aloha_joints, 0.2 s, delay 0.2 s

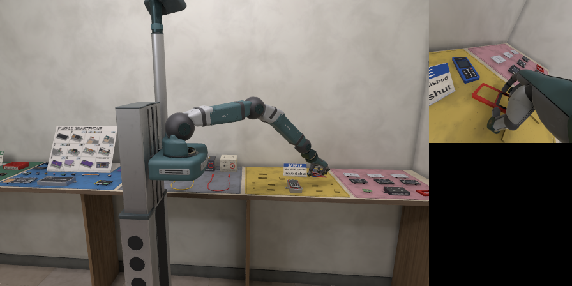R joints -31 74 56 8 25, 703 423 890, -2 28 -96, 98 20 4, 27, tips 16 19 106, 17 76 108, 6 45 63. Torso joints 743. Base. Camera 304 -1067 1405, -10 97 -22, 100 10 -1
[-0.545, 1.295, 0.979, 0.136, 0.438, 0.28, 0.016, 0.019, 0.106, 0.017, 0.076, 0.108, 0.006, 0.045, 0.063, 0.743, 0.000, 0.000, 0.000]

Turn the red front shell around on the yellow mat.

[-0.568, 1.271, 1.011, 0.088, 0.170, 0.12, 0.016, 0.026, 0.105, 0.018, 0.067, 0.105, 0.006, 0.045, 0.062, 0.743, 0.000, 0.000, 0.000]
